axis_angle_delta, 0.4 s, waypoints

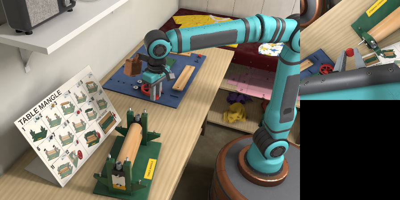R 581 302 228, 0 0 -100, 36 93 0, 22. Base. Camera 299 1205 934, 25 -75 -61, -94 -33 1

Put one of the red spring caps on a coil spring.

position: 1.2 16.7 0.4; rotation: 0.02 0.03 1.00 16.5; gripper: 1.2
base: 0.0 0.0 0.0
